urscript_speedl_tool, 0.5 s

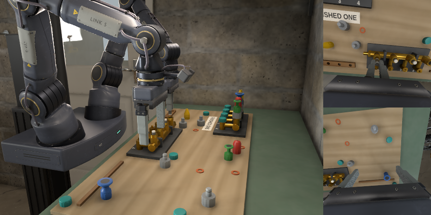R -28 251 669, 0 100 0, -32 0 -95, 110. L 26 316 1113, 0 100 0, -32 0 -95, 11. Base. Camera 447, -1 27 96, 100 3 0

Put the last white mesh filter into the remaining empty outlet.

speedl(in_tool([0.000, 0.000, 0.000, 0.00, 0.00, 0.00]), a=5) # right
rq_move(0) # right
speedl(in_tool([0.000, -0.001, 0.030, 0.00, 0.00, 0.00]), a=5) # left
rq_move(235) # left
set_base([0.000, 0.000, 0.000])
